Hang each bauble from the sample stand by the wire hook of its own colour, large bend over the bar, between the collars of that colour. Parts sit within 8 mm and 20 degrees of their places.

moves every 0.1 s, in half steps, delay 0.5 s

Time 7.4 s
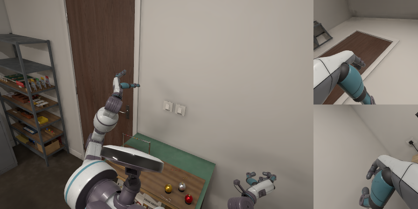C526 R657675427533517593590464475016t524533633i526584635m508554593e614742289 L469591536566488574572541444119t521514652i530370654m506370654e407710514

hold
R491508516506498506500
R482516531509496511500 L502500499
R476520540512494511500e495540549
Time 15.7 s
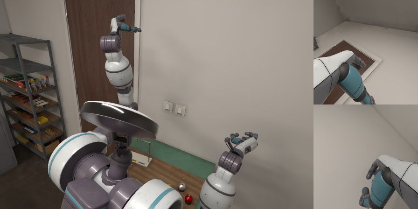C526 R635636460512514598596474492016t524533633i526584635m508554593e567739369 L469506536566488575572541444119t521514652i530370654m506370654e468636510

R413524600460464459500e532462534
R408526596462462454500e535456534
R404536591462460451500e535456534
R405542585461458449500e536452536
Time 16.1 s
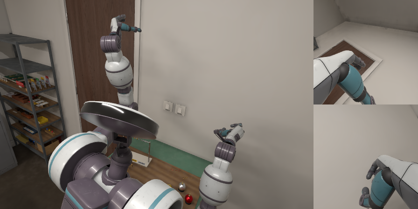C526 R622639480499534594589457517016t524533633i526584635m508554593e572734375 L469506536566488575572541444119t521514652i530370654m506370654e468636510

R407544577462456446500e536448536
R412548569462454444500e533446535
R415554560463452441500e532444534
R424558551463450441500e531442532
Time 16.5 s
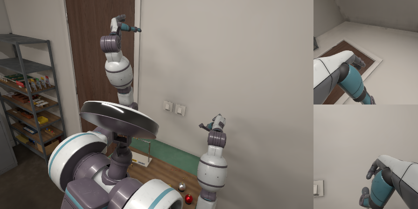C526 R603646500492560579565443550016t524533633i526584635m508554593e578726382 L469506536566488575572541444119t521514652i530370654m506370654e468636510

R434562542465448441500e532442529
R444562535466448443500e531442528
R456562527468450445500e528442527
R466558521470450448500
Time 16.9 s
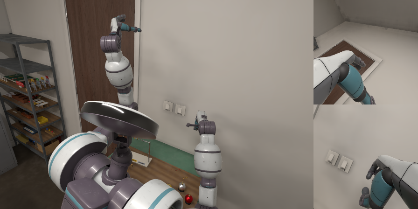C526 R582659516501584555514445583016t524533633i526584635m508554593e586713391 L469506536566488575572541444119t521514652i530370654m506370654e468636510

R476558514469450451500
R485556510472450454500
R496552508471452457500
R505548504472454461500e521446517
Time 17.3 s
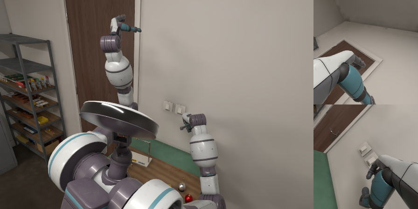C526 R571672522522590538463472589016t524533633i526584635m508554593e592701397 L469506536566488575572541444119t521514652i530370654m506370654e468636509

R510542501475458466500e522446514
R513538498477462470500e518452512
R516532499478464474500e512456511
R519528497479466476500e511458509
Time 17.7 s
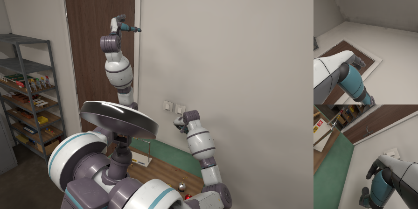C526 R568682524539586532433503574016t524533633i526584635m508554593e596693401 L469506536565488575572541444119t521514652i530370654m506370654e468636509

R521524495481470479500e510462508
R519522497484476484500e509468506
R519516497487480487500e507472507
R517514496488482489500e506478506
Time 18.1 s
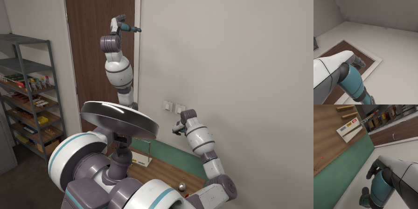C526 R572692524552579531418536545016t524533633i526584635m508554593e601680404 L469506536566488575572541444119t521514652i530370654m506370654e468636510

R512508497490486492500e503482505
R511506498494492494500
R506502498496496498500
hold
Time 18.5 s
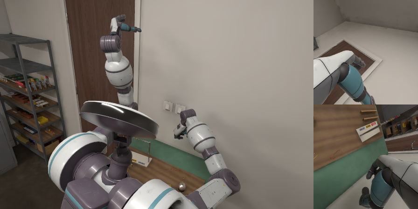C526 R576696524557576533418551524016t524533633i526584635m508554593e603673406 L469506536566488575572541444119t521514652i530370654m506370654e468636510

hold
hold
hold
R500502500499498498500
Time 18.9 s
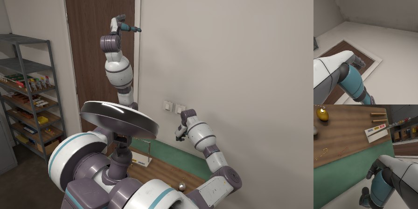C526 R578698523557575533418556515016t524533633i526584635m508554593e603671406 L469506536566488575572541444119t521514652i530370654m506370654e468636510

R493506497495492496500
R488512493491484494500e501488504
R482518488487474492500e502480506
R477522484482466491500e501476509
R474528479478458488500e497472514
R473534475472450487500e497468514
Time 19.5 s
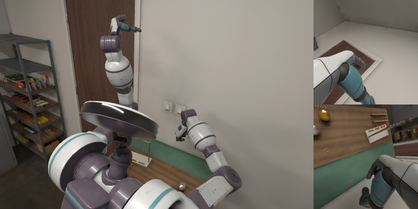C526 R578698523557575533419556514016t524533633i526584635m508554593e603670407 L469506536566488574572541444119t521514652i530370654m506370654e468636510

R476536468468446488500e496462515
R477540462464442490500e495460518
R481540457461438492500e495458518
R488542453458438495500e495456518
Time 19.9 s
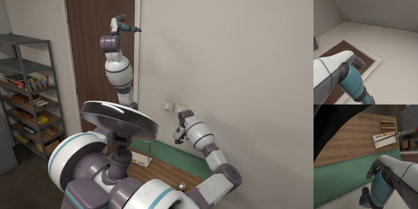C526 R575701521555575537421561495016t524533633i526584635m508554593e603667407 L469506536566488575572541444119t521514652i530370654m506370654e468636510

R493538450456440499500e492454517
R498536446455442501500e491454516
R504530445456446506500e493456514
R508526444457450507500e493458512
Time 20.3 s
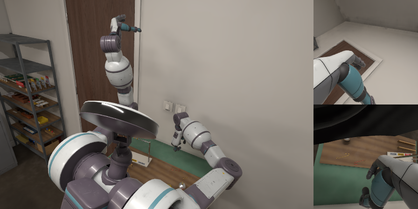C526 R569709514547578541437562454016t524533633i526584635m508554593e603660410 L469506536566488575572541444119t521514652i530370654m506370654e468636509

R512520446459456511500e493462512
R514514452463462510500e492462510
R513514455466470511500e494470509
R512506463471476510500e493474507
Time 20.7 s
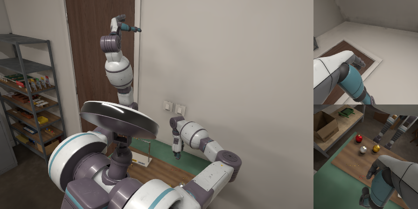C526 R566718502529590532472540413016t524533633i526584635m508554593e602648413 L469506536566488575572541444119t521514652i530370654m506370654e468636510

R510504469477482508500e494480506
R508500480486488507500e498484501
R504502488491494504500e498494501
R502500496e497496502
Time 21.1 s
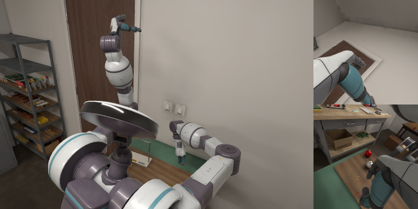C526 R568723490515598513500514401016t524533633i526584635m508554593e601641415 L469506536566488575572541444119t521514652i530370654m506370654e468636510

hold
R500500500500500500500
hold
R500496500
